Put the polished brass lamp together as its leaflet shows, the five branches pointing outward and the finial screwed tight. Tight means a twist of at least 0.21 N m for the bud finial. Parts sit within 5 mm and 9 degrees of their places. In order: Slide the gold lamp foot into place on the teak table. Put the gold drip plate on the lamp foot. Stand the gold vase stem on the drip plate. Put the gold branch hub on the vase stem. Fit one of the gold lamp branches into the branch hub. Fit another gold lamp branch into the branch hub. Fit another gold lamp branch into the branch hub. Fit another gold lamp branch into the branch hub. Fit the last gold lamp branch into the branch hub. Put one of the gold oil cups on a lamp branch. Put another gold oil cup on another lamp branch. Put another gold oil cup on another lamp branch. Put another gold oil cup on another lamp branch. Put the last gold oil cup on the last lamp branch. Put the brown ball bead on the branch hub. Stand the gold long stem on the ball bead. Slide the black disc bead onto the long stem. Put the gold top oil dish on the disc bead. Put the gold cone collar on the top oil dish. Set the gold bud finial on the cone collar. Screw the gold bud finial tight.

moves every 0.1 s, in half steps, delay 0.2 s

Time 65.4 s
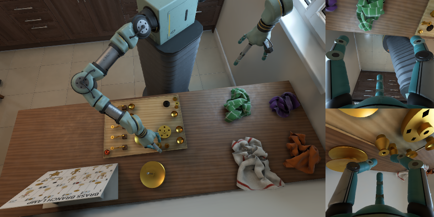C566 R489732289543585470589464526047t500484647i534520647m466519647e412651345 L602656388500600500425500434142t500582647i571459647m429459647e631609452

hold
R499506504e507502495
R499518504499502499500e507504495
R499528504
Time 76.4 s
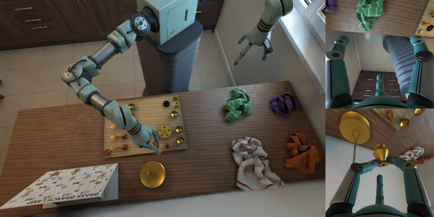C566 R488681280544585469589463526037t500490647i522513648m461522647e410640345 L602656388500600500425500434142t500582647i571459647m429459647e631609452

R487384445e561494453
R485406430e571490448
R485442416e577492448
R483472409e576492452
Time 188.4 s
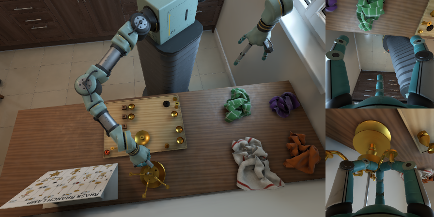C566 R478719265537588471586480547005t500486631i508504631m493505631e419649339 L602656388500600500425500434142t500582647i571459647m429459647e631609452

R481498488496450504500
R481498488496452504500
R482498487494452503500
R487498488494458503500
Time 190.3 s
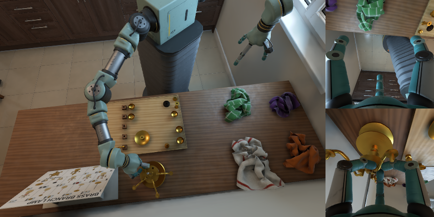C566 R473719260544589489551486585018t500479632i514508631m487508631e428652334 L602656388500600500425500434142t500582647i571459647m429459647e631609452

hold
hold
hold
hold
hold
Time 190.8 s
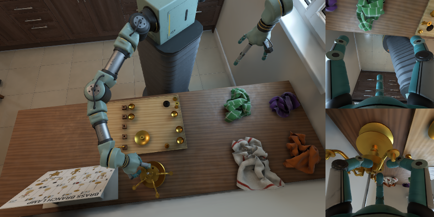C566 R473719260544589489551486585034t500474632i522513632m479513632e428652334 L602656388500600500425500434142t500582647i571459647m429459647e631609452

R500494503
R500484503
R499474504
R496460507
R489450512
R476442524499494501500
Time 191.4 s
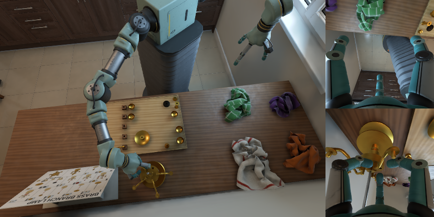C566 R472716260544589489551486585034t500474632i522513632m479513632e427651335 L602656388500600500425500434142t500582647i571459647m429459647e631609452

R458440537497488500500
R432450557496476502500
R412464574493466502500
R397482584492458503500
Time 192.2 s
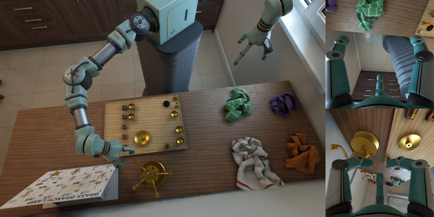C566 R450707278544590496524493597034t500474632i522513632m478513632e407640348 L602656388500600500425500434142t500582647i571459647m429459647e631609452

R421580563492454500500
R439598550492460500500
R454604536494470500500
R472598525494480500500
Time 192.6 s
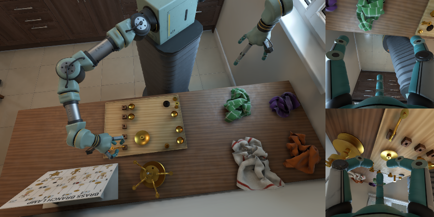C566 R437718289544590503498498600034t500474632i522513632m478513632e403638352 L602656388500600500425500434142t500582647i571459647m429459647e631609452

R482584516497488500500
R491564510
R496546507
R499524504
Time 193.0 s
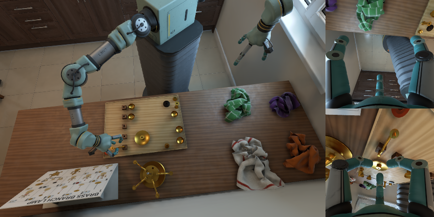C566 R433733291544590505489500599034t500474632i522513632m478513632e406643349 L602656388500600500425500434142t500582647i571459647m429459647e631609452

hold
hold
hold
hold
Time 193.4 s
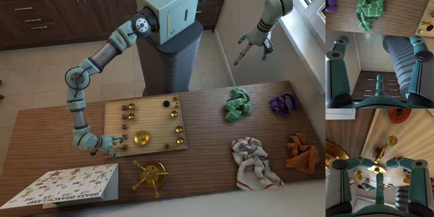C566 R432737292543590505489500599034t500474632i522513632m478513632e407645348 L602656388500600500425500434142t500582647i571459647m429459647e631609452

R500508503
R501518501
R500532500
R499536501
R500534503500498500500
R500526503
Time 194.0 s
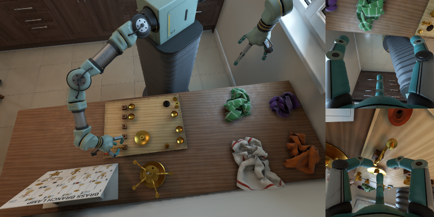C566 R432741291544590505488500599034t500474632i522513632m478513632e409648347 L602656388500600500425500434142t500582647i571459647m429459647e631609452

R502516504
hold
hold
hold
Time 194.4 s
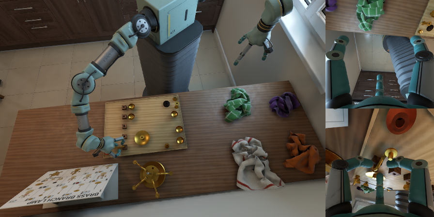C566 R432745291543590506488499599034t500474632i522513632m478513632e411651346 L602656388500600500425500434142t500582647i571459647m429459647e631609452

hold
R500496503t500506500i496498500m504498500
hold
Rt500505500i496498500m504498500
Rt500503500i496497500m504497500
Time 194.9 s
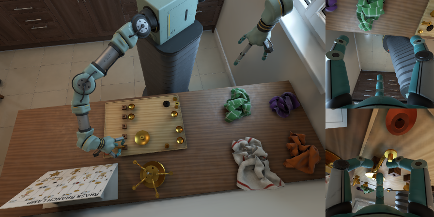C566 R432745291543590506488500599028t500479632i519511632m481511632e411651346 L602656388500600500425500434142t500582647i571459647m429459647e631609452

Rt500503500i496497500m504497500
Rt500503500i496497500m504497500
Rt500503500i496498500m504498500
Rt500504500i496498500m504498500
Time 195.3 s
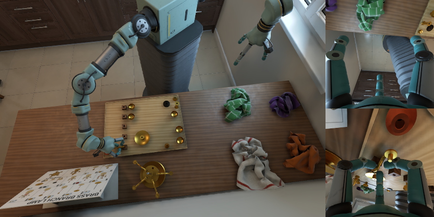C566 R432745291543590506488500599018t500483632i515508632m485508632e411651346 L602656388500600500425500434142t500582647i571459647m429459647e631609452

Rt500504500i496498500m504498500
Rt500499500i496498500m504498500
Ri496497500m504498500
Rt500501499i499499499m501499499
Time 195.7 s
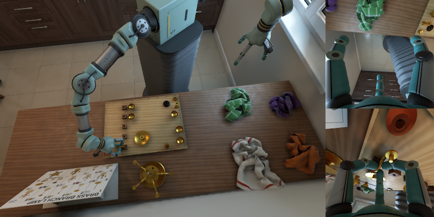C566 R432745291543590506488500599010t500485633i511506633m490506633e411651346 L602656388500600500425500434142t500582647i571459647m429459647e631609452

Rt500505498i498498498m502498498
Rt500507497i497498497m503498497
Rt500505497
Rt500505498i497497498m503497498
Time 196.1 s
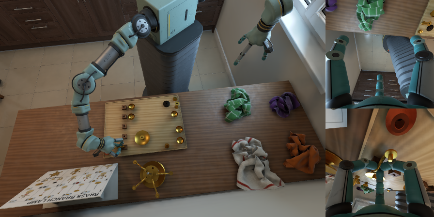C566 R432745291543590506488500599007t500486632i508505632m492506632e411651346 L602656388500600500425500434142t500582647i571459647m429459647e631609452

Rm502496498
Ri498497498
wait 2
R502486504
R502476504i500497499
R500466503
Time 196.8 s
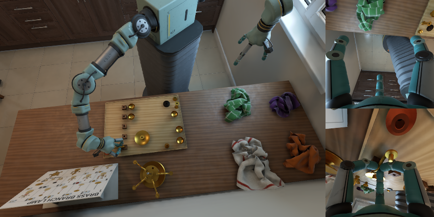C566 R432745291543590506488500599005t500486633i507505631m492505631e411651346 L602656388500600500425500434142t500582647i571459647m429459647e631609452

R499460504
R499454504
R500446503
R501428501500502500500
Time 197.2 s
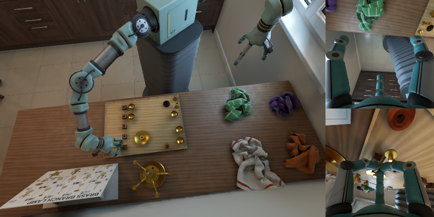C566 R432741291543590506488500599005t500486633i508505631m493505631e408647347 L602656388500600500425500434142t500582647i571459647m429459647e631609452

R504412501500506500500t500505496m500496498
R511396499504516501500
R518390498507528504500
R524396495510540504500
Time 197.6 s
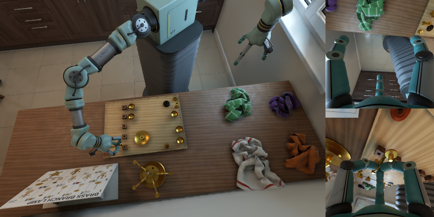C566 R433730291543590505490500599005t500486633i508505631m492505631e404640351 L602656388500600500425500434142t500582647i571459647m429459647e631609452

R528412493512546505500
R532428491511548502500
R533438490511550502500i501496500m500496500
R536446487511550502500
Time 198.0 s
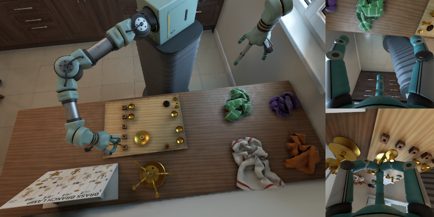C566 R436714290542591501511494599005t500487632i508505631m492505631e400634355 L602656388500600500425500434142t500582647i571459647m429459647e631609452

R539450487511550502500
R545458486511550499500
R546462485511550499500t500505497i499497498m501496498
R549468485510550498500
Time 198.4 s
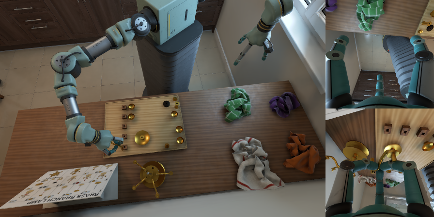C566 R442706287540592495538488592006t500487632i509504632m492505632e400632355 L602656388500600500425500434142t500582647i571459647m429459647e631609452

R550472483510550498500
R553476480510550498500
R556480480510550498500
R560486479510550495500
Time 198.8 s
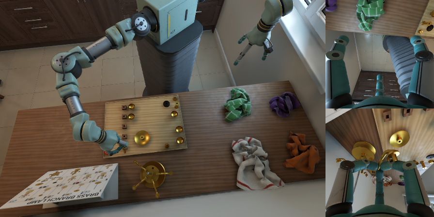C566 R450702284538592490561483577006t500487632i509504632m492505632e401633354 L602656388500600500425500434142t500582647i571459647m429459647e631609452

R561490477510550495500
R563494478510550495500
R564496477508550494500
R565496478508550494500
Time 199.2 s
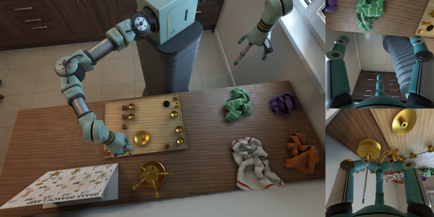C566 R459700279537592485580477556006t500487632i509504632m492505632e405637350 L602656388500600500425500434142t500582647i571459647m429459647e631609452

R564496477507552493500
R564496477508552491500
R564498477508550491500
R565498476508550491500e548528465
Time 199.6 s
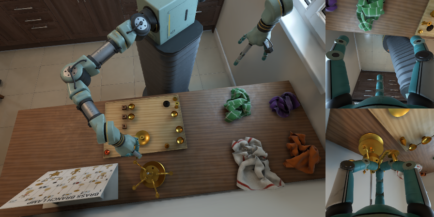C566 R470700275535591479591472530006t500487632i509504632m492505632e410641345 L602656388500600500425500434142t500582647i571459647m429459647e631609452

R565498476507550490500e549522464
R563502476507548490500e548520468
R557508476505544491500e549526469
R543524477504536493500
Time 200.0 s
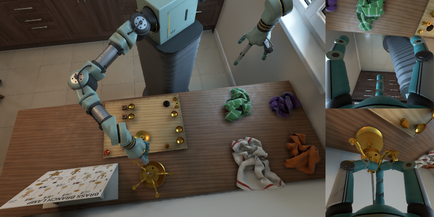C566 R480700270533591474594467503006t500487632i509504632m492505632e417645340 L602656388500600500425500434142t500582647i571459647m429459647e631609452

R530538476503526494500
R515544481
R504538487
R500522494
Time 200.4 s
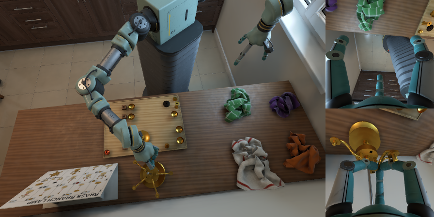C566 R487705266531590470592463484006t500487632i509504632m492505632e423649337 L603656388500600500425500434142t500582647i571459647m429459647e631609452

hold
hold
hold
hold
